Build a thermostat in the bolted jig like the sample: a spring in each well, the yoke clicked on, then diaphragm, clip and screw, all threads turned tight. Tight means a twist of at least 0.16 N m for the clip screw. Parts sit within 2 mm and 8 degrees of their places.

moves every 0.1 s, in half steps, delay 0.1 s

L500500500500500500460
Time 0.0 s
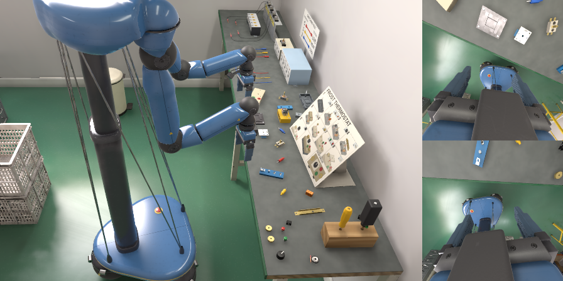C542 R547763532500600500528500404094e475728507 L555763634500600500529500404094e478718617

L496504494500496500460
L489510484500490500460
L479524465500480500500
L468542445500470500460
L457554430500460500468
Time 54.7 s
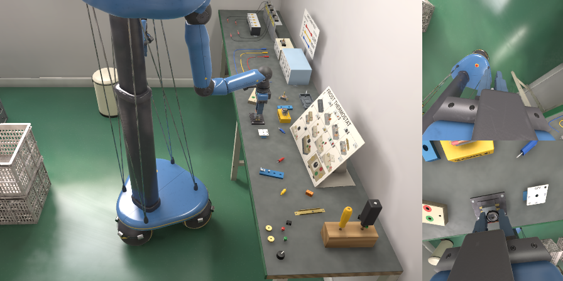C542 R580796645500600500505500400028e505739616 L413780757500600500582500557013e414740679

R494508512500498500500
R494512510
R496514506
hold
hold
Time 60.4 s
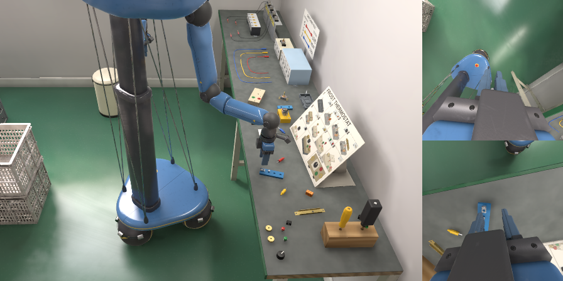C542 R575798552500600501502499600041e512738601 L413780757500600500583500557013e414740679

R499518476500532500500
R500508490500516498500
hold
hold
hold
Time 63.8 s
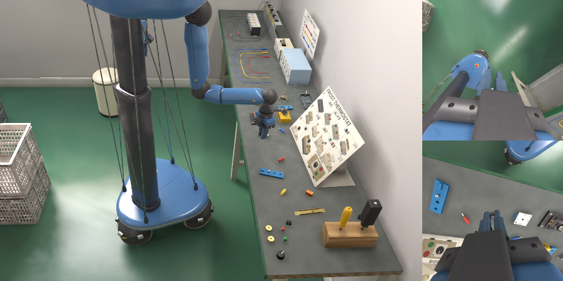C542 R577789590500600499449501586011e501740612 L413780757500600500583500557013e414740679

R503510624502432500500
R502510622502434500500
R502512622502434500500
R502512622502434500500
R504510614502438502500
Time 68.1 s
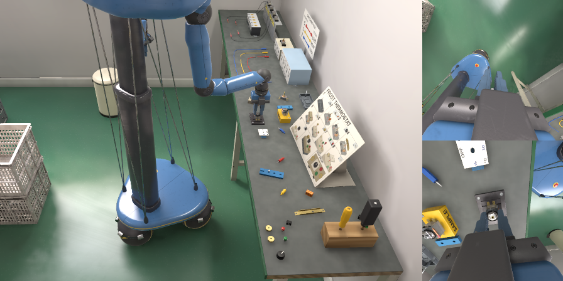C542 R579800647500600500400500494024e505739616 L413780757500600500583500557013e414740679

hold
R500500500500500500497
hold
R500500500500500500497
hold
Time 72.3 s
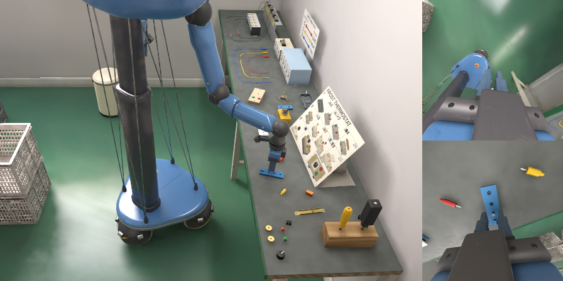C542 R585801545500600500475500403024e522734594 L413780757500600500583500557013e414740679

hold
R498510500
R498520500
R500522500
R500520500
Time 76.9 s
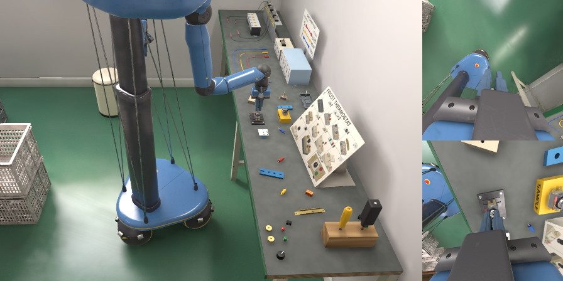C542 R579796650500600500600500505008e506739617 L413780757500600500582500557013e414740679

hold
R500500500
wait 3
R502500500
R502506500
R500510500
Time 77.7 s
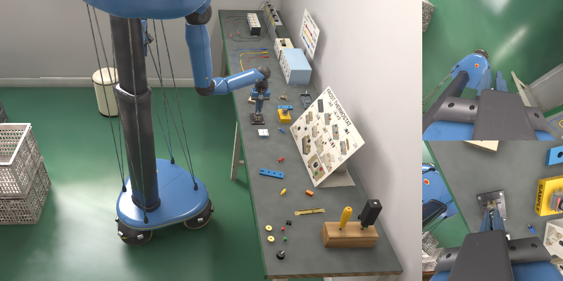C542 R579797650500600500600500505008e506739617 L413780757500600500583500557013e414740679

hold
hold
R500500500
hold
R500500500500500500516
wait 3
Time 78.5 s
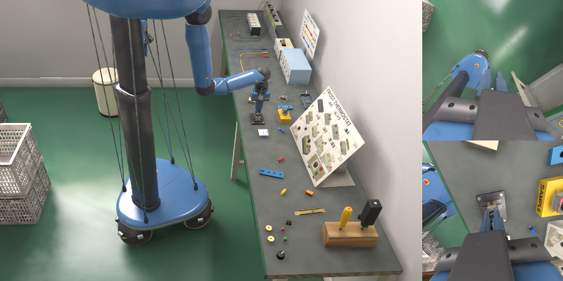C542 R579799650500600500600500505008e506739617 L413780757500600500583500557013e414740679

hold
hold
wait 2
R500486498502500500540
R500472498502502500500
R502466496500516500500
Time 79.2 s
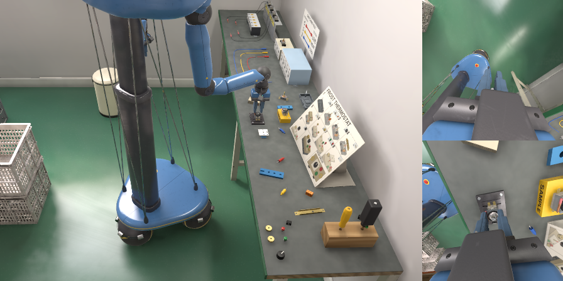C542 R579798650500600500600500505024e506739617 L413780757500600500583500557013e414740679

R506466490498532500500
R509470484500552500500
R511474480500570500500
R515472477500578500500
R515472475500582500500
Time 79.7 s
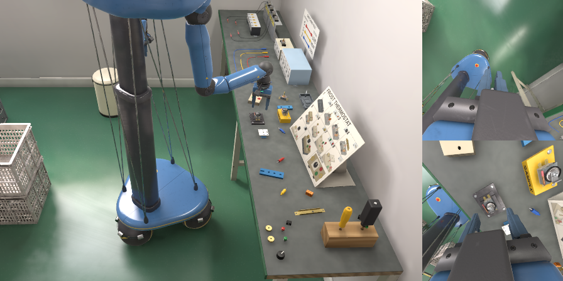C542 R581789646500600500594500466064e506739617 L413780757500600500583500557013e414740679

R513472476500584502500
R513472476500584502500
R513474478500578500500
R513476480500568500500
R509484486500548500500
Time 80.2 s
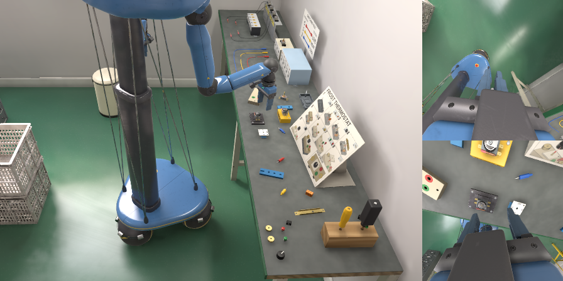C542 R584781640500600500543500410064e510739617 L413780757500600500583500557013e414740679

R504490492500528500500
R502496496500514500500
R500498498
hold
hold
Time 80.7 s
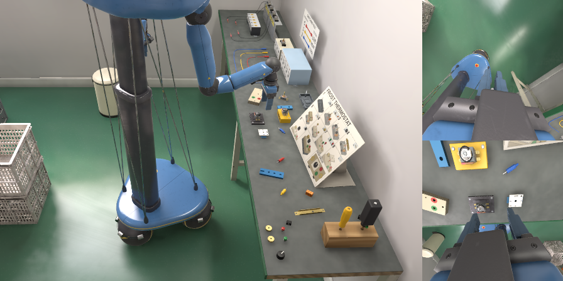C542 R586779637500600500518501402064e511739617 L413780757500600500583500557013e414740679

R500498500 L500498500
R500490500e500490500 L500490500e500490500
R500474500e500474500 L500474500e500474500
R500460500e500462500 L500460500e500462500
R500454500e502458500 L500454500e500458500
R500456500e500458500 L500456498e500458500
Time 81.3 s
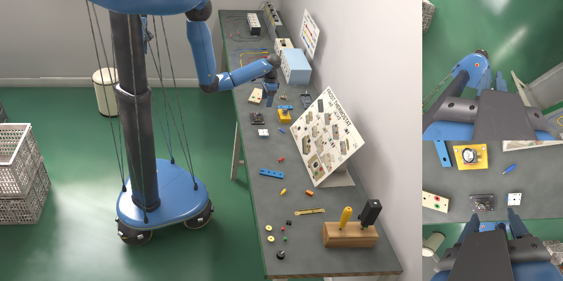C542 R586773637500600500518500402064e511734617 L413774757500600500582500557013e414735679

R500468500e498460500 L500468498e500460498
R500484500e498478500 L500484500e500476498
hold
R500500500
hold
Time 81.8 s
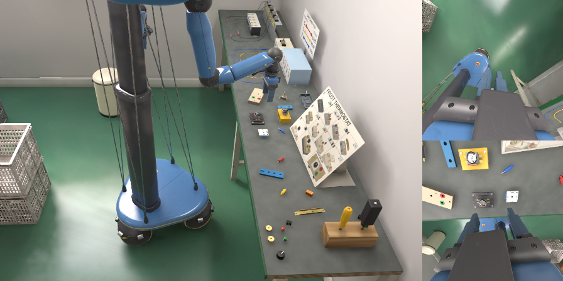C542 R586766637500600500518500402064e511726617 L413767756500600500583500557013e414727679

hold
hold
B499498499
B498493497
R500500498 B496487495
B493482493
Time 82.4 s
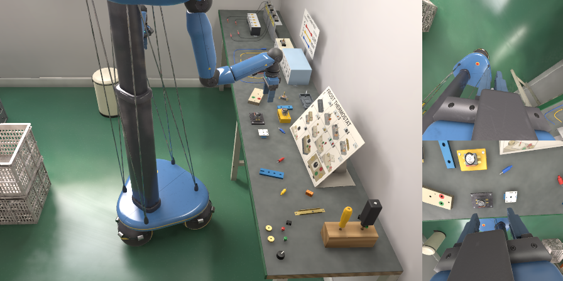C542 R587766635500600500518500402064e511726615 L415768756500600500583500556013e415727678

R504502494500500500500 B491477490
L502496494 B490472488
B489468487
B487464485
B485461483
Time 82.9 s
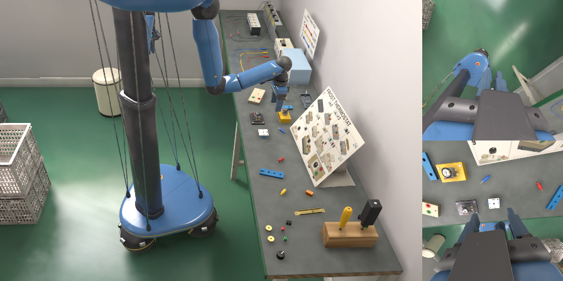C542 R595766615500600500513500401064e518726600 L428767742500600500585500552013e424727666

B484458482
B483456481
B483454480
B483453480
B483452480
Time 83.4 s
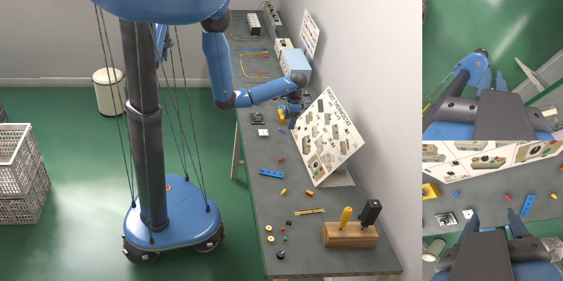C542 R605766581500600500506500400064e527726573 L449767720500600500589500546013e438727645

B482453480
B482454481
B483456482
B485458482
B486461483
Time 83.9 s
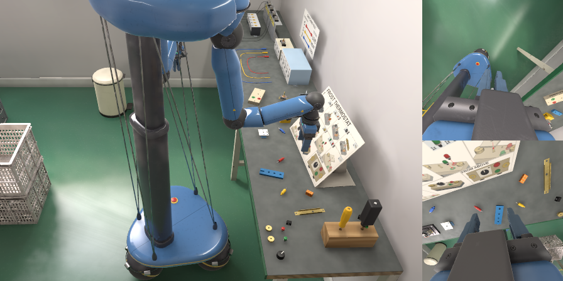C542 R614766544500600500499500400064e536726542 L469767695500600500592500539013e452727621

B487464484
B488468486
B490472488
B492477491
B493482493
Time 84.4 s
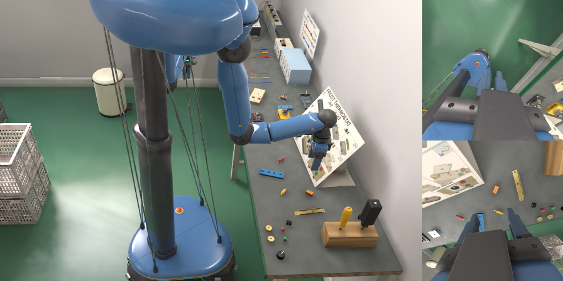C542 R619767518500600500493500400064e541726519 L482767677500600500594500534013e462727603

B495488495
B498493497
hold
hold
hold
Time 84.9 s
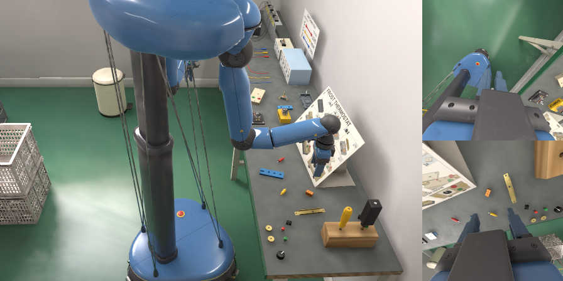C542 R620766512500600500492500400064e542726512 L485767672500600500594500533013e465727597

hold
hold
hold
R510500490500510500500
R523502481500524500500
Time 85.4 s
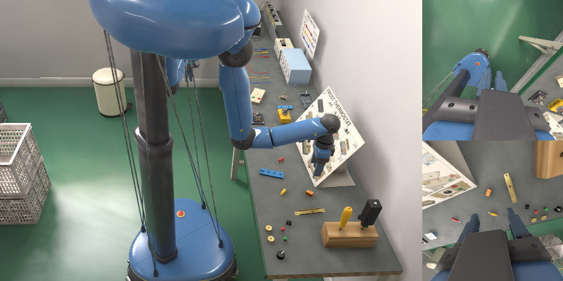C542 R620766512500600500491500400064e542726512 L485767672500600500594500533013e465727597

R543504468500546500500
R558504454500566500500
R572506439500578500500
R578506433500586500500
R580506433500588500500
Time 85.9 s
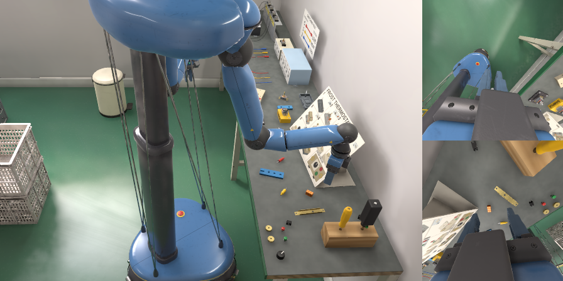C542 R635768499500600500439500421064e555723509 L485767672500600500594500533013e465727597

R580506435500586498500
R574504439498582498500
R564504448498574500500
R547502462500554500500
R529500477500532498500
